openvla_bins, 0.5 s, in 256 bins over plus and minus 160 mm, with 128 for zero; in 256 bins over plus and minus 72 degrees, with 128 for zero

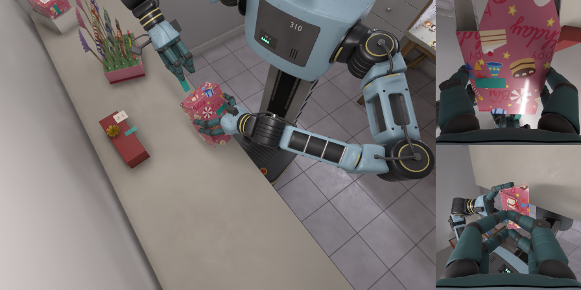R -90 -203 661, 49 74 46, -45 -24 86, 0, tips 19 -7 130, 19 4 130, -19 5 129, -19 -5 130. L -14 -99 743, -63 -30 71, -67 68 -31, 112, tips 18 61 130, 19 -66 130, -19 -66 130, -19 62 130. Base. Camera 1680, -2 -43 -90

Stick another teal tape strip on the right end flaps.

134 130 132 124 126 124 0 128 128 128 128 128 128 128 128 128 128 128 128 128 128 128 128 128 128 220 128 128 128 128 128 128 128 128 128 128 128 128 128 128 128
